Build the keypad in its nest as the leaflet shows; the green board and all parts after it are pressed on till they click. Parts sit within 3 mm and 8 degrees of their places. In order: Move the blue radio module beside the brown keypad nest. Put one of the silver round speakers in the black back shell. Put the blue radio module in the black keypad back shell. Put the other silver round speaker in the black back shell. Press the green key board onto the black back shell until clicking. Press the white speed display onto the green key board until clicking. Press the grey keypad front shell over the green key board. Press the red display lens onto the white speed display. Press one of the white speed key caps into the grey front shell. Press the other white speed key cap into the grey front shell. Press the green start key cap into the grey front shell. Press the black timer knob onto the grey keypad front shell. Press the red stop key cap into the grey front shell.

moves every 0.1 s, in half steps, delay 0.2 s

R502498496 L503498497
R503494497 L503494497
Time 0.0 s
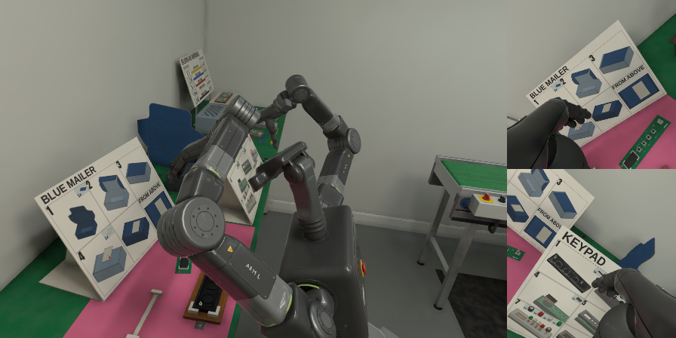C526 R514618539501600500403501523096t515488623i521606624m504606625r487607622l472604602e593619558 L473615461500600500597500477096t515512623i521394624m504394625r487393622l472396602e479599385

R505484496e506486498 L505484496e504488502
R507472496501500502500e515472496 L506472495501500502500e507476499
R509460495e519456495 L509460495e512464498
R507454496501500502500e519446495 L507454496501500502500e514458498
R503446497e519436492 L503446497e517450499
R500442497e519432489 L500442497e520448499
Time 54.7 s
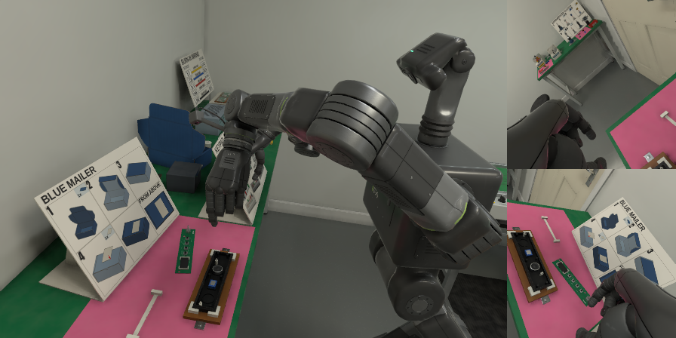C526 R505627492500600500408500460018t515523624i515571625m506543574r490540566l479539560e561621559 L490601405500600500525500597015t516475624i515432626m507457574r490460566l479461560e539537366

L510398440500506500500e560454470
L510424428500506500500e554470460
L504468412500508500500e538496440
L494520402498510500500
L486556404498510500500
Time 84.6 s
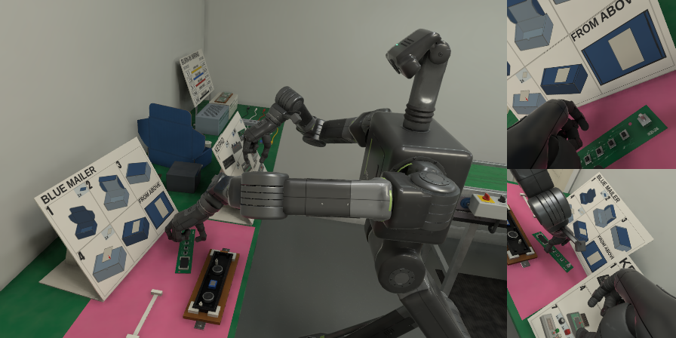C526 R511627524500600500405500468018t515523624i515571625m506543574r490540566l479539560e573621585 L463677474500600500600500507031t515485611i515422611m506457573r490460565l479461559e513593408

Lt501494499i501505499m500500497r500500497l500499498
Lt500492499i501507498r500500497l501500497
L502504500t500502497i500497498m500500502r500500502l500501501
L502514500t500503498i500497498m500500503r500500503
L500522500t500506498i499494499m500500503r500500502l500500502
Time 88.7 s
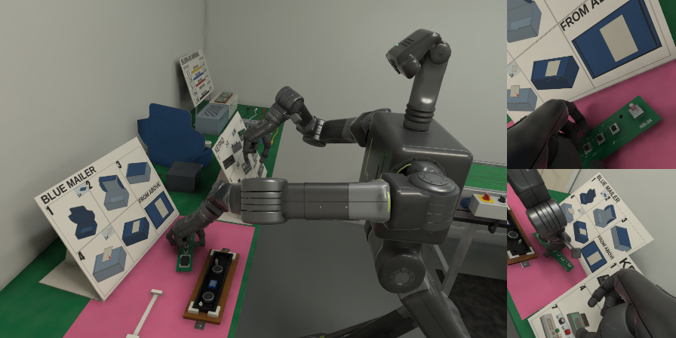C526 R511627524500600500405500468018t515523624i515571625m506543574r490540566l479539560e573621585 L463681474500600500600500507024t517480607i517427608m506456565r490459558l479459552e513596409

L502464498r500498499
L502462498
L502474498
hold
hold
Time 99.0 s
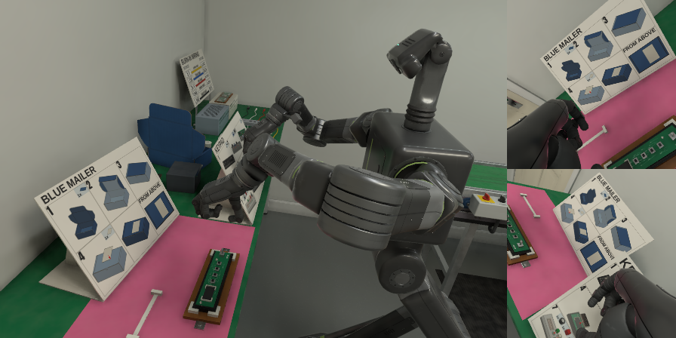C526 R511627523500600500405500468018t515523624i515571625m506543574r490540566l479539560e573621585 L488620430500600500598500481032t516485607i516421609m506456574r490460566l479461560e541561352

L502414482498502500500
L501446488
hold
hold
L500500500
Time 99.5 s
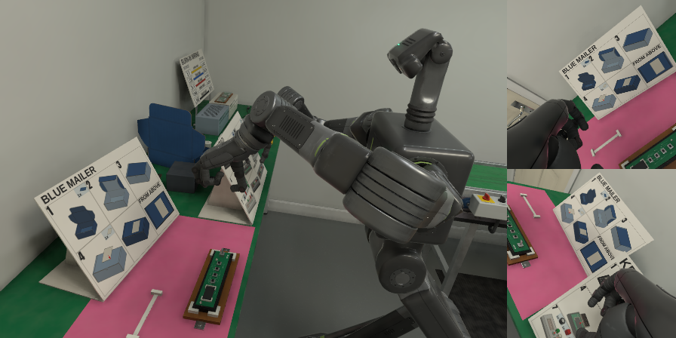C526 R512627523500600500405500468018t515523624i515571625m506543574r490540566l479539560e573621585 L488602426500600500598500479032t516485607i516421609m506456574r490460566l479461560e547555350

hold
B500499499
B500493492
B500482480
B500470466
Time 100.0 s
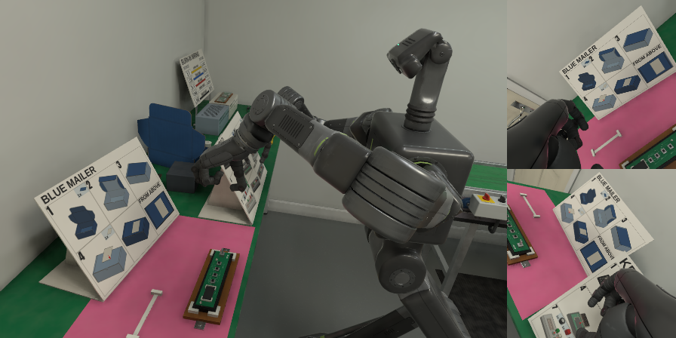C526 R512627524500600500405500469018t515523624i515571625m506543574r490540566l479539560e574621586 L488602427500600500598500479032t516485607i516421609m506456574r490460566l479461560e547555351

B499459454
B498449443
B498442436
B498438431
B497437429
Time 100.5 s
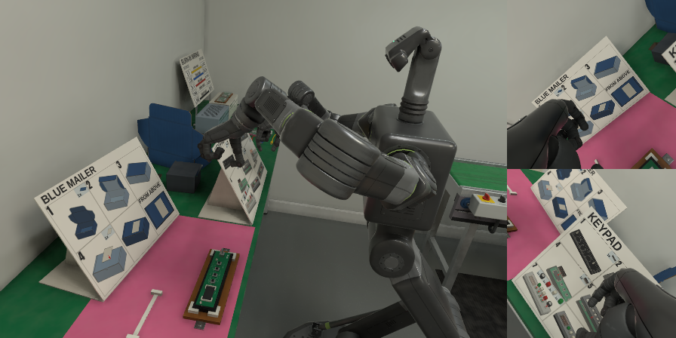C526 R528627561501600500401501486018t515523624i515571625m506543574r490540566l479539560e600621611 L488602470500600500593500462032t516485607i516421609m506456574r490460566l479461560e532555384

B497439430
B497443436
B498449443
B498458453
B499469465
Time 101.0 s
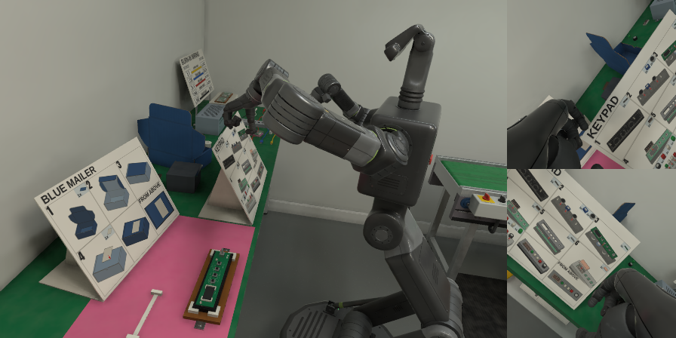C526 R563627610500600500401500511018t515523624i515571625m506543574r490540566l479539560e641621638 L502602532500600499580500440032t516485607i516421609m506456574r490460566l479461560e523555433

B500481478
B501492491
B503496499
B507493501
B511486500
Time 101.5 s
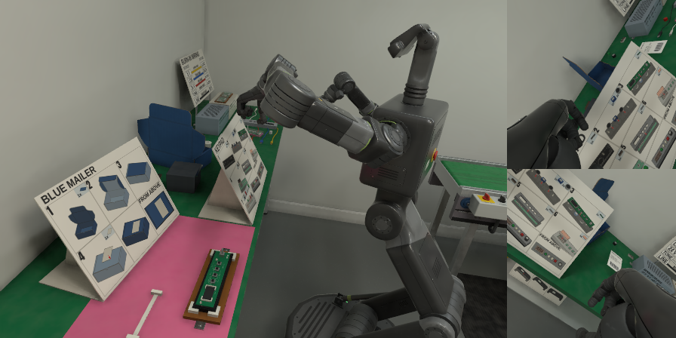C526 R571627618500600500401500516018t515523624i515571625m506543574r490540566l479539560e654621644 L505602543500600500577500436032t516485607i516421609m506456574r490460566l479461560e522556448

B515480499
B520473499
B524468499
B527464499
B531460499
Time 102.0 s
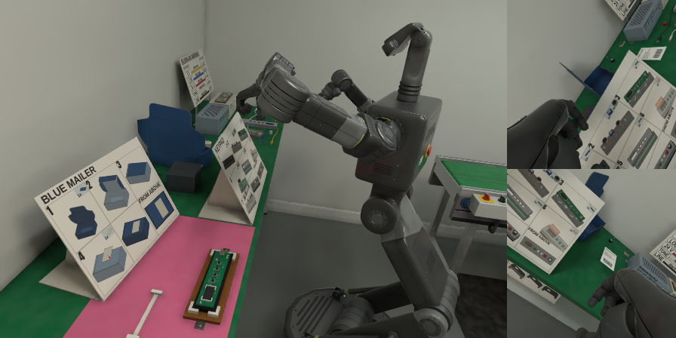C526 R571627635500600500401500517018t515523624i515571625m506543574r490540566l479539560e655621658 L505602560500600500577500436032t516485607i516421609m506456574r490460566l479461560e521555463

B534455499
B537452499
B539448498
B542445498
B543443498
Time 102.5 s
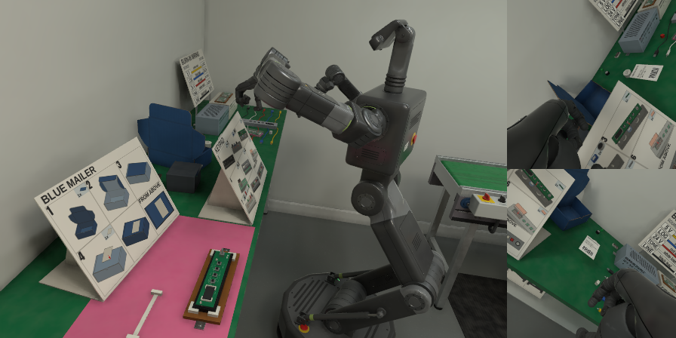C526 R570627661500600500401500517018t515523624i515571625m506543574r490540566l479539560e654621687 L504602587500600500576500436032t516485607i516421609m506456574r490460566l479461560e519555492

B545441498
B546440498
B547438498
B547438498
B547438498
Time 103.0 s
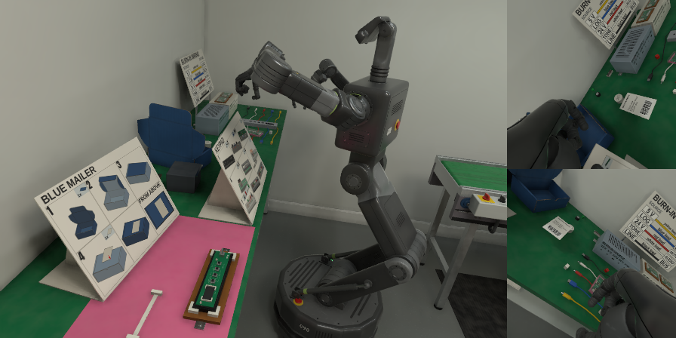C526 R569627704500600500402500518018t515523624i515571625m506543574r490540566l479539560e653621725 L502602630500600500576500435032t516485607i516421609m506456574r490460566l479461560e517555531

B546440498
B545441498
B543443498
B541446498
B539448498
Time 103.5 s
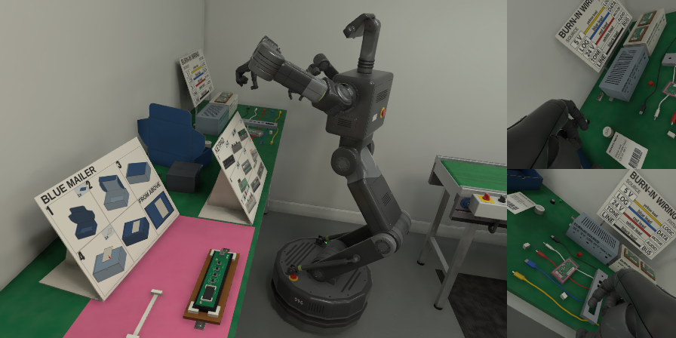C526 R569627739500600500402500518018t515523624i515571625m506543574r490540566l479539560e653621763 L501602666500600500576500434032t516485607i516421609m506456574r490460566l479461560e516555570

B537451499
B534455499
B531460499
B527465498
B523470499
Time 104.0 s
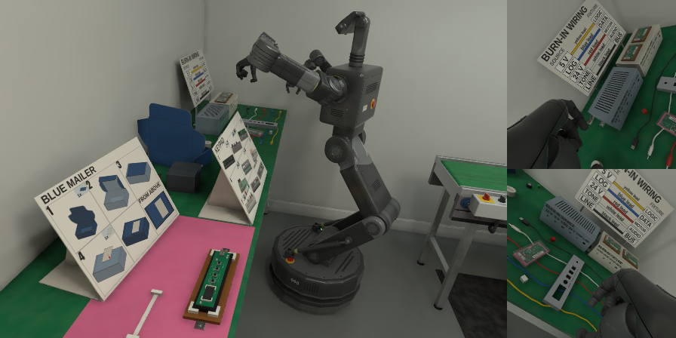C526 R568627770500600500402500519018t515523624i515571625m506543574r490540566l479539560e653621794 L501602697500600499575500434032t516485607i516421609m506456574r490460566l479461560e515555601

B519475499
B515480500
B511485499
B507491500
hold
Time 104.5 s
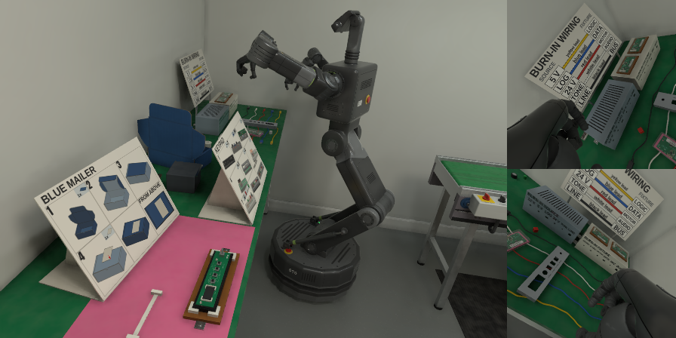C526 R568627786500600500402500519018t515523624i515571625m506543574r490540566l479539560e652621809 L501602713500600500575500434032t516485607i516421609m506456574r490460566l479461560e514555616

hold
hold
hold
hold
R479518488500488500500t500498500i500502500 L478516500502492499500t500498500i500501499
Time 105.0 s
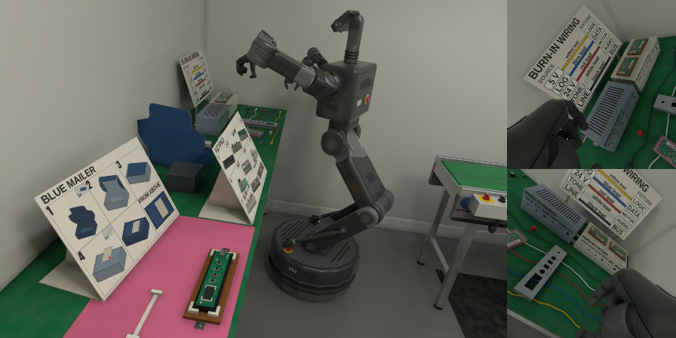C526 R568627786500600500402500519018t515523624i515571625m506543574r490540566l479539560e652621810 L500602713500600500575500434032t516485607i516421609m506456574r490460566l479461560e514555618

R456538472500478500500t500492500i500508500 L454536500503484498500t501495499i501505499
R435556462500468500500t500487500i500513500 L429554496505476497500
R425562462500464500500t500483500i500516500 L421560494508474497500t501495500i501505500
R425568459500462500500t500486500i500513500 L417562492508474497500t500499500i500501500
R429568454501462502500 L418560491508474497500t500495499i500505498m500500498r500500498l500500498
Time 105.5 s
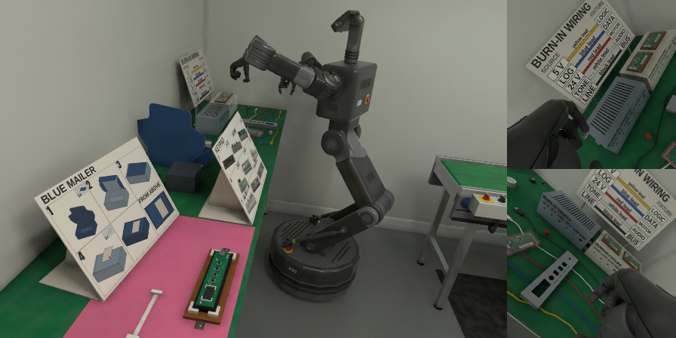C526 R555638780501600500400501496041t515509624i515586625m506543574r490540566l479539560e644627807 L486613713502600504585500447023t517480607i517427608m506456574r490460566l479461560e511560619

R428566455499462503500 L418556491506476498500t500498500i500502500m501500500r500500501l499500500
R427564458499462503500 L418550494504480499500t500498499i500504499m500500499r500500499l500500499e487520519
R428562463500462500500 L416552498504482499500t500502500i500499501m500500501r500500501l500500501e487516524
R434554465501462502500 L414552499504486499500t500501500
R451538475500462503500 L416552498503490500500
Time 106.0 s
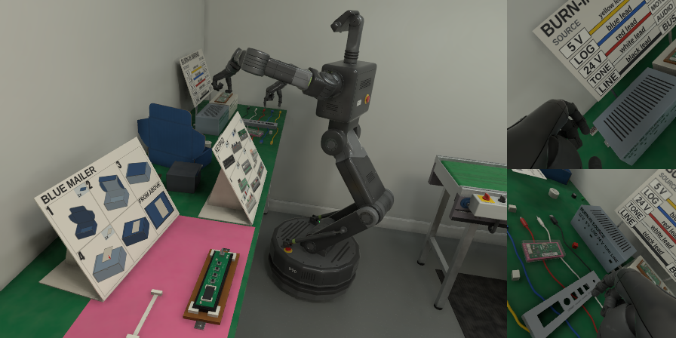C526 R538654770501600500406501467049t515503624i515591625m506543574r490540566l479539560e629634800 L467626713504600508593500462019t516477606i517430607m506456573r490460565l479461559e508567623

R471522486500462503500 L418548498503492500500
R483512497500462503500 L422548500503494500500
R488510501500462500500 L426550503501494502500
R491508501500462500500 L433556502501496502500
R492508498500462500500 L442562501
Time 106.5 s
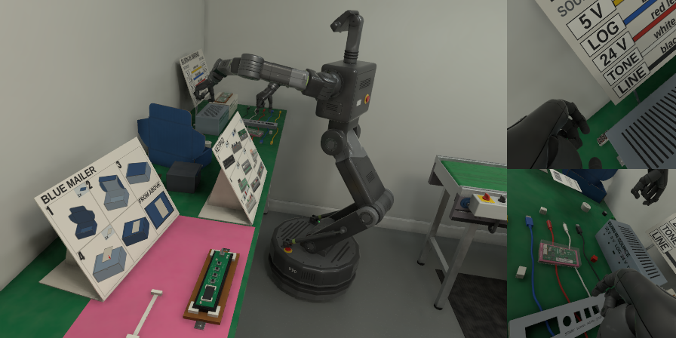C526 R529661767501600500424501435049t515503624i515591625m506543574r490540566l479539560e620634796 L444641713504599510595499469021t516478606i517428608m506456574r490460566l479461560e504574632

R492506499498462501500 L451566500501498502500
R493506497498462501500 L458566500501498502500
R494506499500462500500 L466566500
R493506500501462502500 L472562502
R490506500500462500500 L479560505
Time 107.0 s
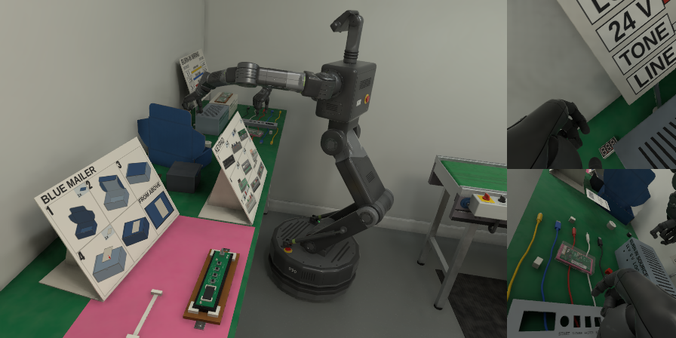C526 R527663767500600500446500416049t515503624i515591625m506543574r490540566l479539560e612631794 L433657713504599511596499471021t516478606i517428608m506456574r490460566l479461560e502585641

R492506498500462500500 L485560503
R493510497500462500500 L490558502
R494516499500464500500 L490554502
R496526501500474500500 L492544506
R498530501500486500500 L495532506
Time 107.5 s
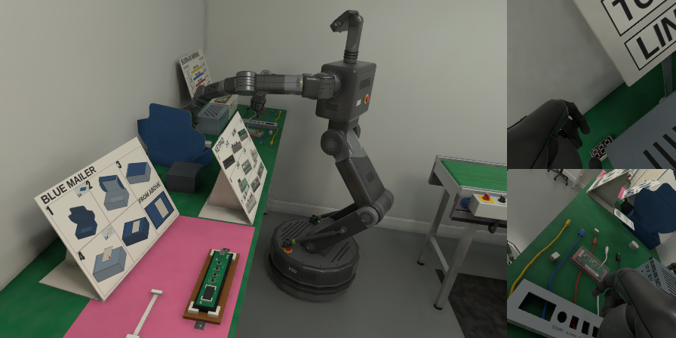C526 R524667767500600500479500402049t515503624i515591625m506543574r490540566l479539560e602627790 L428674714504599511596499471021t516478606i517428608m506456574r490460566l479461560e502596649

R501522502 L497516502
R503508501501498502500
hold
hold
L503496500
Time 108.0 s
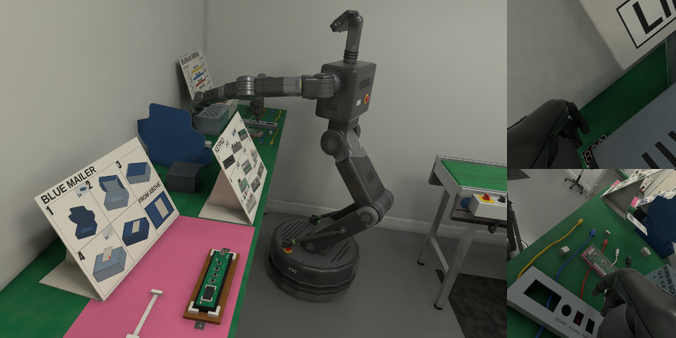C526 R524671767500600500483500401049t515503624i515591625m506543574r490540566l479539560e600628788 L427678714504599511596500471021t516478606i517428608m506456574r490460566l479461560e503600652

hold
hold
R502496503
hold
hold
hold
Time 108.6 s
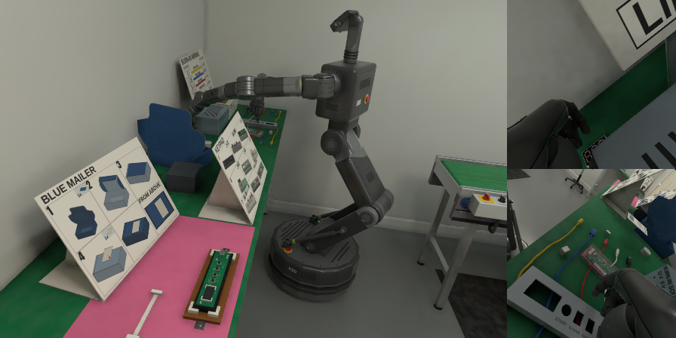C526 R523670767500600500483500401049t515503624i515591625m506543574r490540566l479539560e600627788 L427678714504599511596500471021t516478606i517428608m506456574r490460566l479461560e503600652

R504512499 L502510499
R506526498 L502522499500498500500
R505534497 L503532498
R503530498502500499500 L503528498
R503520498 L503520498
L503506498
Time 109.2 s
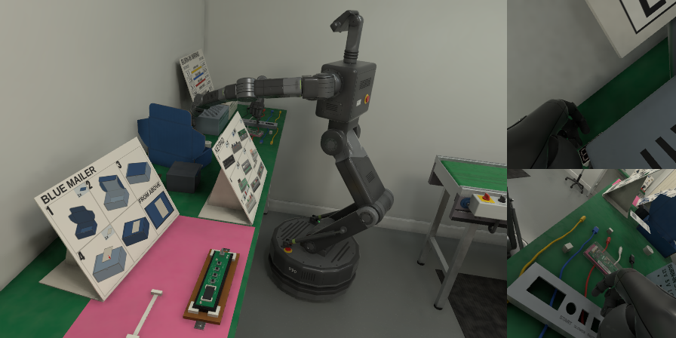C526 R524675767500600500483500401049t515503624i515591625m506543574r490540566l479539560e601630786 L427682714504599511596499472021t516478606i517428608m506456574r490460566l479461560e504604654

hold
hold
Rt500504500i500496500 Lt501498500i500502500
Rt500509500i500491500 Lt501495500i500505500
hold
Rt500507500i500493500l500500499 Li500504501
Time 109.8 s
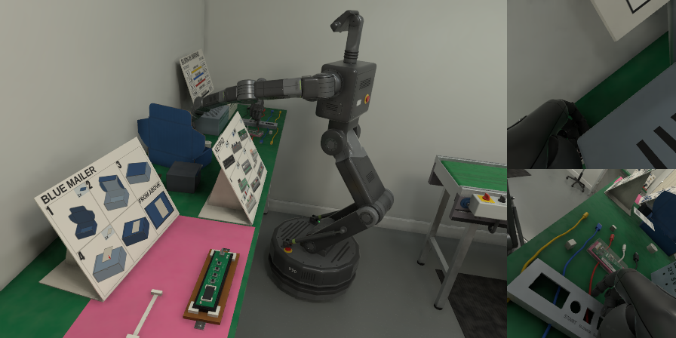C526 R524678766500600501483501401046t515505624i515589625m506543574r490540566l479539560e600630786 L426684714503599511596500471020t517477606i517429607m506456574r490460566l479461560e504605655

Rt500501500i500498500l501500500 Li500504501
Ri500498500 Lt500498501i501505501
Rt500510499i500489499m500500499r500500499l500500499 Lt500498500i501505500
Rt501519498i502481498m500500497r500500497l500500497 Lt500497500i501505500
R503496501t501524496i502477496 L504500499t500501500i500501500
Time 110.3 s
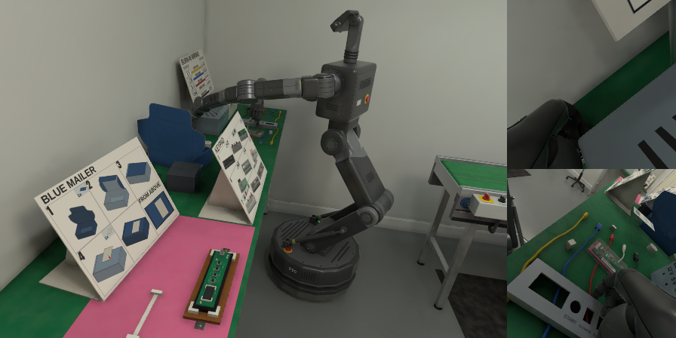C526 R524677766500600501483501401036t515511624i515581625m506543574r490540566l479539559e600630786 L426684714503599511596500472011t517472606i518437608m506456574r490460566l479461560e504605655

R503490501m500500497r500500497l501500497 L506494501t500496499i500505498m500500499r500500499l500500499
R506482501t501525496i502476495m500500497r500500497 L506486501t500491496i501509495m500500497r500500497l501500497
R503470500t501523497i502477496m500500497l500500498 L506472501t501487495i502511494
R503462500t501521497i502479496m500500497r500500497l500500498 L504460499t501489495m500500497r500500497l501499497
R503454501t501520497i502481497m500500497l500500498 L506452501t501488495i502513494m500500497r500500497l501500497
